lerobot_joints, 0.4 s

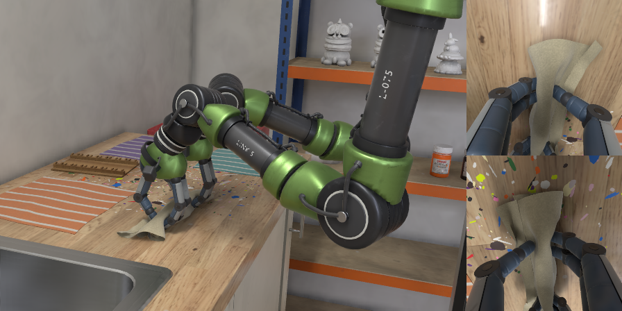R joints -25 0 112 -16 -76 -156, 483 -61 932, -1 0 -100, -100 -1 1, 19, tips 0 -22 145, 12 15 147, -12 13 146. L joints -24 0 111 -16 -76 -156, 487 69 931, -2 0 -100, 100 1 -2, 7, tips 0 17 143, 12 -6 145, -12 -9 146. Torso joints 697. Base. Camera 86 950 1330, 28 -92 -27, -95 -30 5
{"right_j1.pos": -25.4, "right_j2.pos": 0.2, "right_j3.pos": 111.7, "right_j4.pos": -16.0, "right_j5.pos": -75.9, "right_j6.pos": -156.2, "right_grip.pos": 15, "right_thumb_x.pos": 0.0, "right_thumb_y.pos": -21.6, "right_thumb_z.pos": 145.0, "right_index_x.pos": 11.5, "right_index_y.pos": 14.6, "right_index_z.pos": 147.0, "right_middle_x.pos": -11.5, "right_middle_y.pos": 13.5, "right_middle_z.pos": 146.2, "left_j1.pos": -24.2, "left_j2.pos": 0.3, "left_j3.pos": 111.4, "left_j4.pos": -15.6, "left_j5.pos": -75.8, "left_j6.pos": -156.2, "left_grip.pos": 6, "left_thumb_x.pos": 0.0, "left_thumb_y.pos": 16.6, "left_thumb_z.pos": 143.3, "left_index_x.pos": 11.5, "left_index_y.pos": -6.5, "left_index_z.pos": 145.2, "left_middle_x.pos": -11.5, "left_middle_y.pos": -8.8, "left_middle_z.pos": 145.6, "t1.pos": 697.0, "forward.pos": 0.0, "left.pos": 0.0, "turn_left.pos": 0.0}

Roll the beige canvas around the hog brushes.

{"right_j1.pos": -25.3, "right_j2.pos": 0.2, "right_j3.pos": 111.2, "right_j4.pos": -15.7, "right_j5.pos": -75.7, "right_j6.pos": -156.3, "right_grip.pos": 1, "right_thumb_x.pos": 0.0, "right_thumb_y.pos": -9.5, "right_thumb_z.pos": 141.0, "right_index_x.pos": 11.5, "right_index_y.pos": 3.6, "right_index_z.pos": 143.0, "right_middle_x.pos": -11.5, "right_middle_y.pos": 4.4, "right_middle_z.pos": 143.2, "left_j1.pos": -24.1, "left_j2.pos": 0.4, "left_j3.pos": 110.9, "left_j4.pos": -15.6, "left_j5.pos": -75.7, "left_j6.pos": -156.2, "left_grip.pos": 0, "left_thumb_x.pos": 0.0, "left_thumb_y.pos": 16.8, "left_thumb_z.pos": 144.3, "left_index_x.pos": 11.5, "left_index_y.pos": -4.6, "left_index_z.pos": 145.3, "left_middle_x.pos": -11.5, "left_middle_y.pos": -5.8, "left_middle_z.pos": 144.6, "t1.pos": 696.4, "forward.pos": 0.0, "left.pos": 0.0, "turn_left.pos": 0.0}
